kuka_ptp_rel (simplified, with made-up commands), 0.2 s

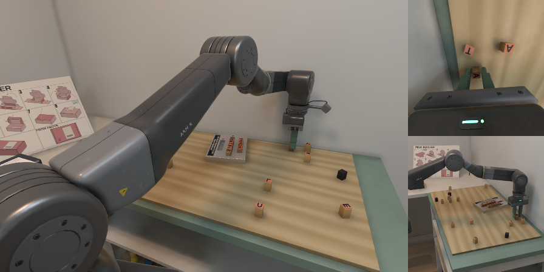R joints 25 79 19 0 82 74, 723 -385 42, 0 0 -100, -99 17 0, 25. Torso joints 497. Camera -87 -232 423, 89 20 -41, 20 -98 -4

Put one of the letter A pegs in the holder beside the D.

PTP_REL {A1 0.04, A2 -0.32, A3 0.64, A4 0.19, A5 -0.64, A6 -0.56}
GRIP(0.0)
